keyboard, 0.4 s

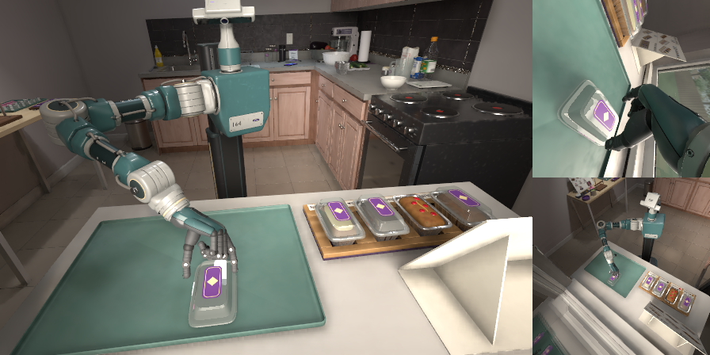R -133 445 409, 6 83 -55, 100 -1 9, 58, tips 15 -3 125, 15 97 125, 6 44 74, -10 40 66, -21 39 60. Base. Camera 516, -2 49 87, 100 4 0

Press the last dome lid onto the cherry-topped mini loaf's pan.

> f23 w2 k1 x4 thumb 0 3 1 index 0 -4 1 middle 0 -1 0 ring 1 0 0 little 0 1 0
